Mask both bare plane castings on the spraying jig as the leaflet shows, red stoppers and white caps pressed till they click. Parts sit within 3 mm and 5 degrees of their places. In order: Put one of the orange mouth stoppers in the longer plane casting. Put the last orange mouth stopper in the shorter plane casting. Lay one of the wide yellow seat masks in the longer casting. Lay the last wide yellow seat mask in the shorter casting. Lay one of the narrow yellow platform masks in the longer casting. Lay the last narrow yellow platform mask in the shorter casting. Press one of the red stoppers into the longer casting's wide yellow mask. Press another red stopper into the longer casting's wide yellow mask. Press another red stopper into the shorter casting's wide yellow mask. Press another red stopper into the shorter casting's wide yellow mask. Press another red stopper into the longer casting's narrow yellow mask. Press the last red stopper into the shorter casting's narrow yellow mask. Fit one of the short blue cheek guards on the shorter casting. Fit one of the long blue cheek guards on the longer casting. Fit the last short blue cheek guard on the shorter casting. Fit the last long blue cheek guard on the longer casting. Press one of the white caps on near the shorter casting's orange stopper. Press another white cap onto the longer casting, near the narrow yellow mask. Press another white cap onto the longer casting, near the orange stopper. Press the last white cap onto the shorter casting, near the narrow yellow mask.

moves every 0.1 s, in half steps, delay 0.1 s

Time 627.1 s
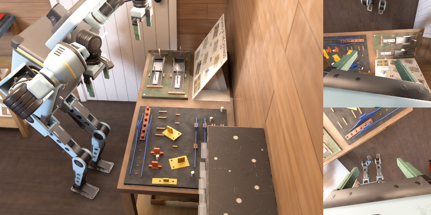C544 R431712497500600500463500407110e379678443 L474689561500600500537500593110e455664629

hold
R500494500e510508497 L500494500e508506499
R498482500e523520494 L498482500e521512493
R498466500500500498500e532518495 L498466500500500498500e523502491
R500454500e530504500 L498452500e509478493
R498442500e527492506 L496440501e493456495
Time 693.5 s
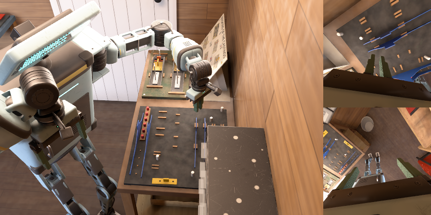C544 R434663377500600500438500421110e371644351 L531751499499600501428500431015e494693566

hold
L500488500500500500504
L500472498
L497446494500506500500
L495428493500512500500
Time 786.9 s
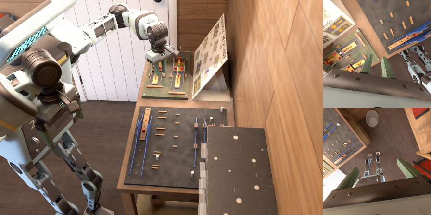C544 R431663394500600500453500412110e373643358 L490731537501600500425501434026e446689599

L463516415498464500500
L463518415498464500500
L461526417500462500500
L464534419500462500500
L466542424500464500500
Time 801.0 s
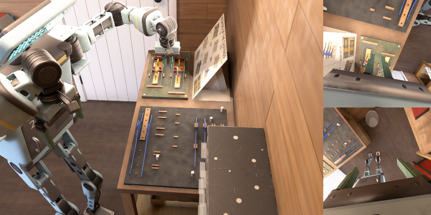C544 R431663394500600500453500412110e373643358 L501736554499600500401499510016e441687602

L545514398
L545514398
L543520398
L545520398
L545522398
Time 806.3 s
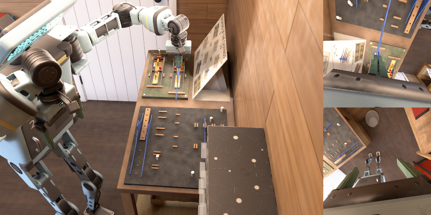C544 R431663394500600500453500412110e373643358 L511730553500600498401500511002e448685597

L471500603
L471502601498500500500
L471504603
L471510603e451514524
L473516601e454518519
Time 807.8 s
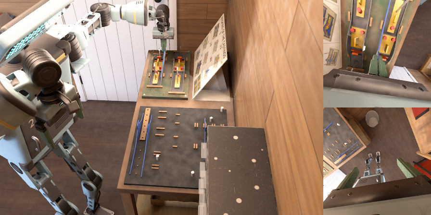C544 R431663394500600500453500412110e372643358 L494754617499600497401499511002e418692612

L502522498
L500510498
hold
hold
hold
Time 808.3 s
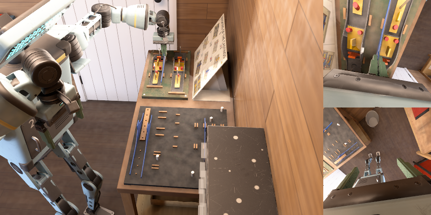C544 R431663394500600500453500412110e372643358 L494760616499600497401500511002e419693612

hold
L498502500
L496506503498498500500
L496508503
L496508501
L498510500
L500510500
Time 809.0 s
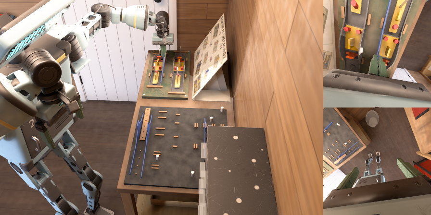C544 R431663394500600500453500412110e372643358 L493762617499600496400499510002e418693612

L500508502
L501508504
L501508504502500500500
L500508500504500499500
L500510498506500499500
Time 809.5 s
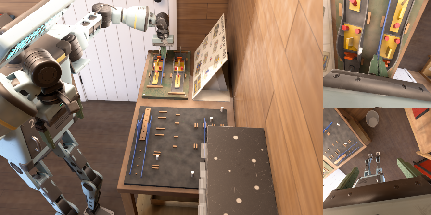C544 R431663394500600500453500412110e372643358 L493764617499600496400499510002e419693612

L500510498506500499500
L500508498504500499500
hold
hold
L500504500
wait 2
L500502500500500500510
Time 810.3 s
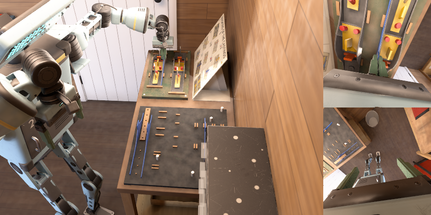C544 R431663394500600500453500412110e372643358 L493766617500600500400500510002e419693612

hold
hold
L500496500
L500484500
L500470500
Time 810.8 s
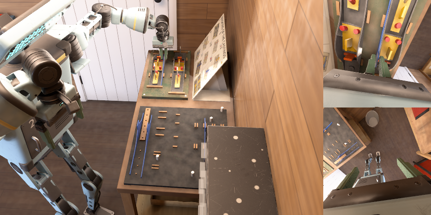C544 R431663394500600500453500412110e372643358 L493765617500600501400500510012e419693612

L499452496e490504501
L498436488e486504502
L494436475e484504502
L491442457500500500504
L485456440
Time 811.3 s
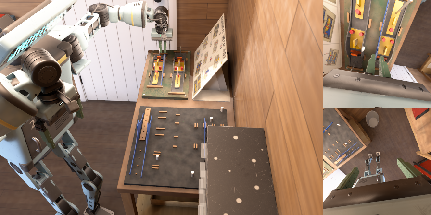C544 R431663394500600500453500412110e372643358 L493751613500600501400500510012e416693612

L482462424
L480472410
L477478398e500502500
L476486392498502500500e506502499
L475490390e514498498
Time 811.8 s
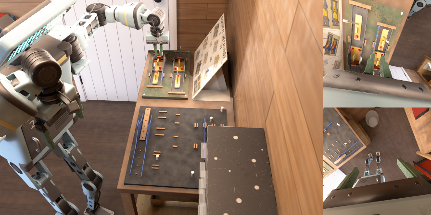C544 R431663394500600500453500412110e373643358 L487742590500600501401500510016e414692613

L475496388e525498494
L475500388e535498491
L475504388
L475502388
L474506393
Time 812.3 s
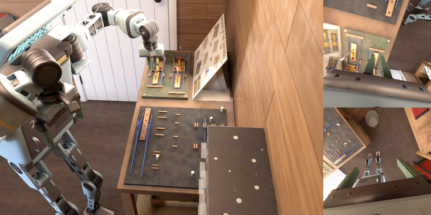C544 R431663394500600500453500412110e373643358 L480742560500600501401500511016e421691611

L476508392
L475508390
L475510388498502500500
L475512388
L476514392e591484432
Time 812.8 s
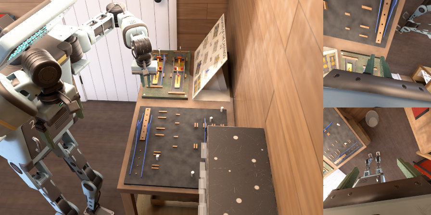C544 R431663394500600500453500412110e373643358 L473744530500600500401500511016e440688603

L476516394
L476518394
L475526399
L478528406
L482532424
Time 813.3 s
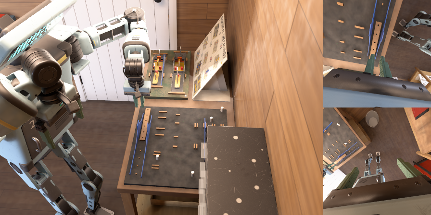C544 R431663394500600500453500412110e373643358 L466750502500600500401500512016e464685581

L488534445
L494530471e517506465
L498522488
L500510498
hold
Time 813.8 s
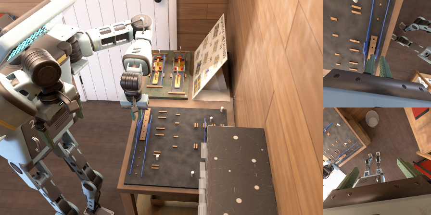C544 R431663394500600500453500412110e372643358 L464757492500600500401500511016e472686567

hold
hold
L500500500
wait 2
L500512500
L500526500
L500538500
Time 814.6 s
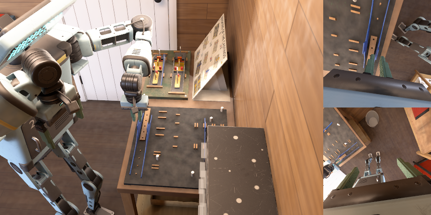C544 R431663394500600500453500412110e372643358 L464759492500600500401500512016e472687567

L502540498
L500534500
L500522500
L500510500
L500504500
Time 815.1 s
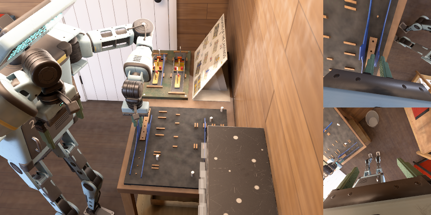C544 R431663394500600500453500412110e372643358 L464767492500600500401500512016e473691566

hold
hold
L500500500502500500484
hold
hold
hold
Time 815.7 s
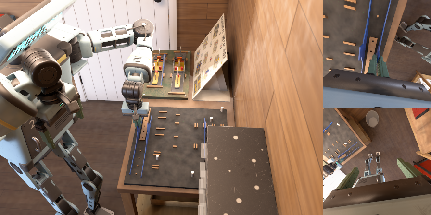C544 R431663394500600500453500412110e372643358 L464767492500600501401500512003e473692565

hold
hold
L500488500
L500472502
L505452509
L509438521
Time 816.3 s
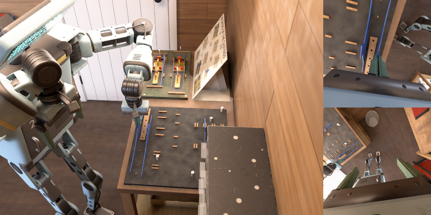C544 R431663394500600500453500412110e372643358 L464763492500600501401500512002e473691566

L518434536e477466546
L524438551
L532442566
L538446577
L543454587
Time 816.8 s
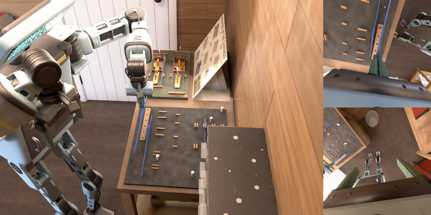C544 R431663394500600500453500412110e372643358 L470747505500600500401500512002e465684579

L544460589500500500500
L544464590
L544468590500500500500
L546472592
L546474592500498500500
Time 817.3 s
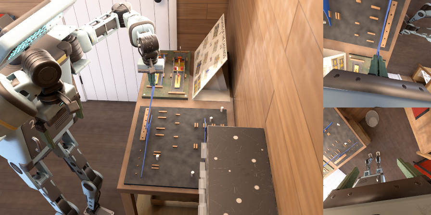C544 R431663394500600500453500412110e372643358 L482736530500600499401500512002e448685597

L546476594
L545478594500500500500
L547480596500500500500
L546482594
L546484594500500500500
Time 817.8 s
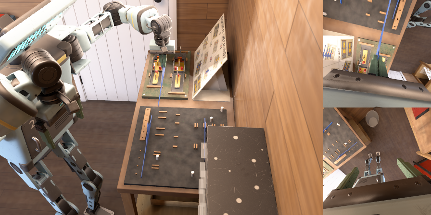C544 R431663394500600500453500412110e372643358 L495730555499600499401500511002e438687604

L549486596e494506503
L547490596e500504500
L547494596500498500500e506500497
L549494596e511494494
L548504594
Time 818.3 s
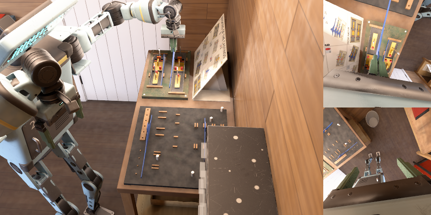C544 R431663394501600500453500412110e373643358 L508727581499600497401499510002e436687605

L546514590
L545522584
L540532577500500498500
L537542569
L531556558e533496479
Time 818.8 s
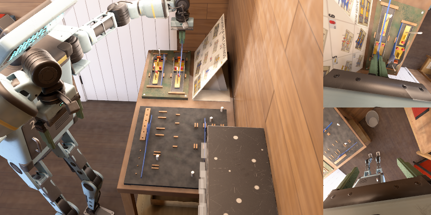C544 R431663394500600500453500412110e373643358 L519733604499600496401499510002e443686601

L525568545e533500477
L519576530e525506480
L511584517e522514483
L507574507
L502562502
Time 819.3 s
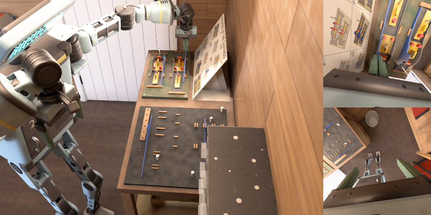C544 R431663394500600500453500412110e372643358 L524752614499600497401499510002e451687595

L500542500
L500524498
L500510498
hold
hold
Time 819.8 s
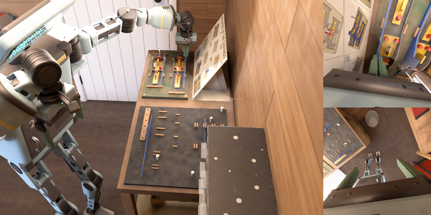C544 R431663394500600500453500412110e372643358 L524760614499600497401500510002e452690594

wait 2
L498502500
L496506501
L494508501500500502500
L496508501
L498510500
L500510500
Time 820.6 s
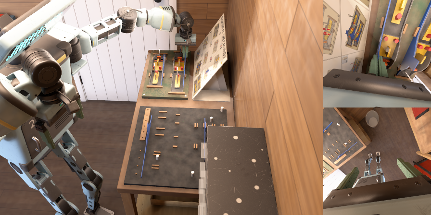C544 R431663394500600500453500412110e372643358 L523762614498600497401499510002e452690594

L500508500
L501508504
L501508504502498500500
L500510500504498499500
L500510498504500499500
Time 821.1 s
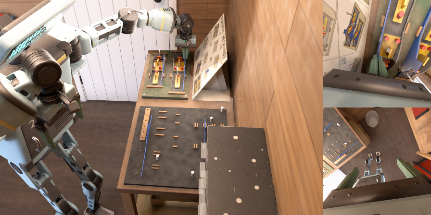C544 R431663394500600500453500412110e372643358 L523764614498600498400499510002e453691593

L500508498504500499500
L500506498504500499500
L500504500
L500504500
hold
hold
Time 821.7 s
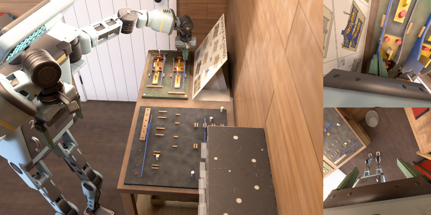C544 R431663394500600500453500412110e372643358 L523766614499600501400499510002e452691594

L500502500500500500510
hold
L500500500
L500496500
L500486500
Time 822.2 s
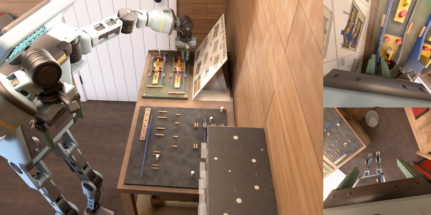C544 R431663394500600500453500412110e372643358 L523766614499600501400499510012e452691594

L502472498
L501456494
L502446488
L503448469
L506458445500500500504
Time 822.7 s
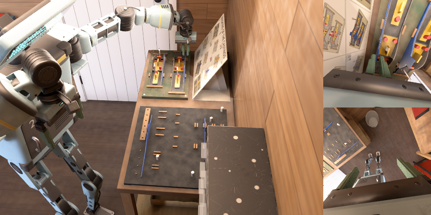C544 R431663394500600500453500412110e372643358 L524756612499600501400499510012e450689596

L510466422
L512472405
L515478395
L515484395
L514490393
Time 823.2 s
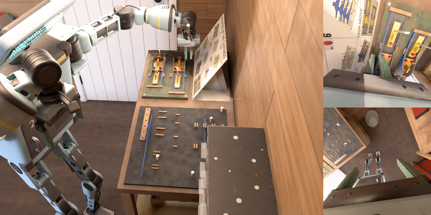C544 R431663394500600500453500412110e372643358 L527748588500600501400500510016e450687596

L512494393e530488473
L514494391
L514494393
L514498393
L514500393
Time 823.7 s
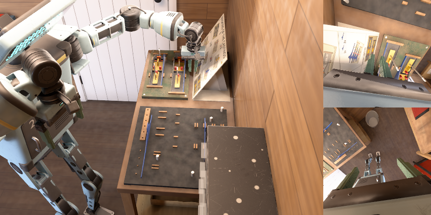C544 R431663394500600500453500412110e372643358 L530746559500600501400499510016e458685588

L514500393
L514502393
L514502391
L514504391e539492434
L514506393
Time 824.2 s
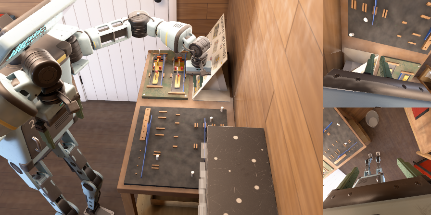C544 R431663394500600500453500412110e372643358 L534747530499600501400499510016e469685573

L513506395498502500500
L513508395
L513514397
L513520399
L513524409
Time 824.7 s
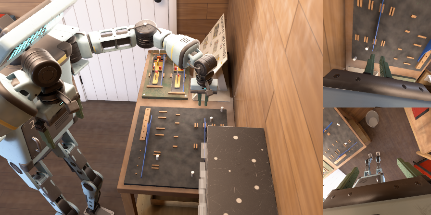C544 R431663394500600500453500412110e373643358 L537749501499600500401499511016e478685552

L509528428
L506530448
L504526473
L502520490500500498500
L502510498
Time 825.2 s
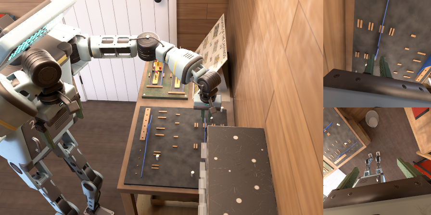C544 R431663394500600500453500412110e373643358 L539757487499600500401499511016e480689534

hold
hold
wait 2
L500512500
L500526500
L500538500
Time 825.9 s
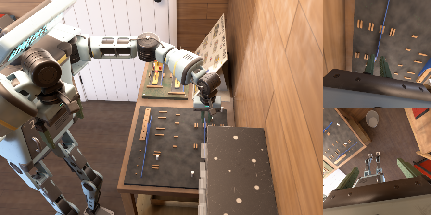C544 R431663394500600500453500412110e373643358 L539758486500600500401500511016e480690534

L500540498
L498534498
L500522500
L500510502
hold
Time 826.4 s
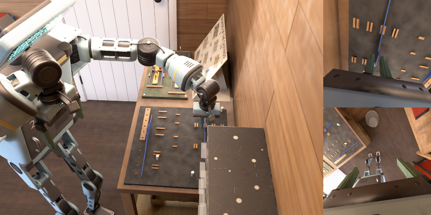C544 R431663394500600500453500412110e373643358 L539767486500600500401500511016e480695533

hold
L500500500
L500500500500500500484
hold
hold
hold
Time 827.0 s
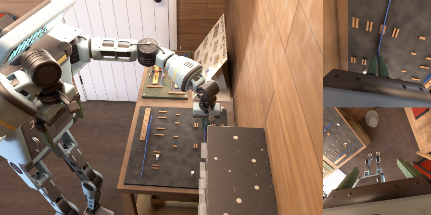C544 R431663394500600500453500412110e373643358 L539768486500600500401500511003e480695533

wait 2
L500488500
L500472502
L497448507
L494430513
L488424526
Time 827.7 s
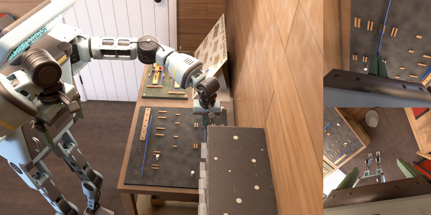C544 R431663394500600500453500412110e373643358 L539762487500600500401500511002e480692535

L480428539e492456558
L472434557
L466436570
L462448581498500502500
L458452587
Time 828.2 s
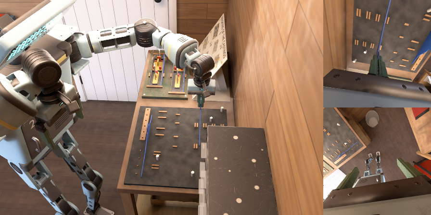C544 R431663394500600500453500412110e372643358 L533743499500600500401500511002e477682552

L455460592
L455464594
L454470596
L454474598
L454480598498500502500
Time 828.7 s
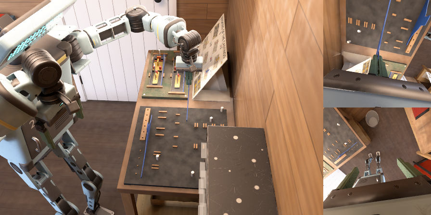C544 R431663394500600500453500412110e372643358 L521731524500600499401500511002e466680578

L454480598
L452484598
L452486598
L454488598
L454490598498500500500
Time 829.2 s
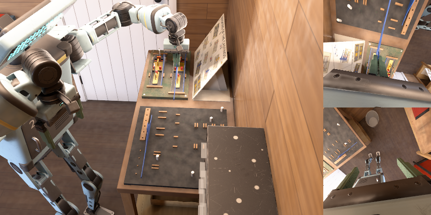C544 R431663394500600500453500412110e372643358 L509726550500600498401500511002e448684597

L452492600
L452494598e431528539
L452498598e434532530
L454504596
L454508598e431514523
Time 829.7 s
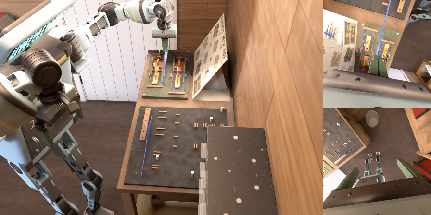C544 R431663394500600500453500412110e373643358 L496725577500600497401500511002e428691609

L452514598498500502500e426496521
L453522594e428478519
L455528592e429472515
L462536583e441482509
L468546568
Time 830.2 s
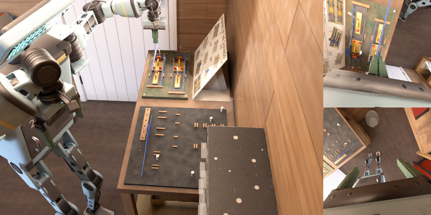C544 R431663394501600500453500412110e372642358 L483729603499600496401499511002e409689614

L476552554
L480562543
L484574531e482512501
L491580520e490516500
L497574509e496514499
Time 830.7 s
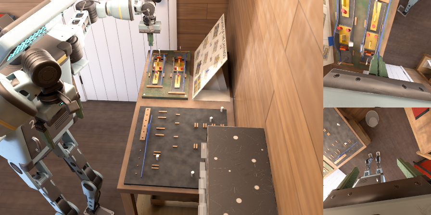C544 R431663394500600500453500412110e372643358 L477745617498600496401499511002e401690615

L500562502
L500542500
L500524500
L498510500
L500504500
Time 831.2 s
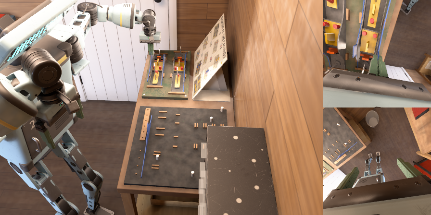C544 R431663394500600500453500412110e373643358 L476759618499600496401499511002e401692615

hold
hold
hold
L500500498
L502504498498498500500
L504508499
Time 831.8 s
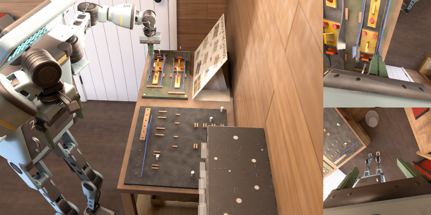C544 R431663394500600500453500412110e373643358 L476760618499600496401499511002e401692615

L504508499
L502508500
L502510500
L500510500
L501510504
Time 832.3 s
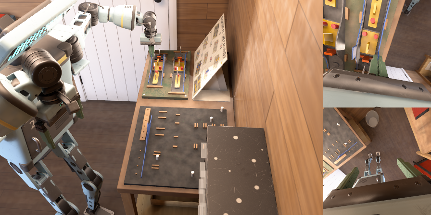C544 R431663394500600500453500412110e373643358 L477762618499600495401499510002e402692615

L501508504502500500500
L500508500504500499500
L499508496506500499500
L499510496506500499500
L500508498506500499500
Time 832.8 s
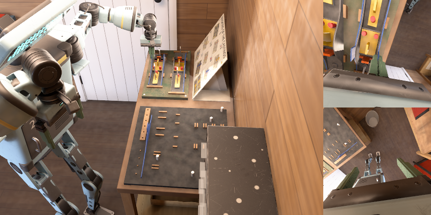C544 R431663394500600500453500412110e373643358 L477765618499600498401499510002e403692614

hold
L500504500
hold
hold
L500502502500500500510
hold
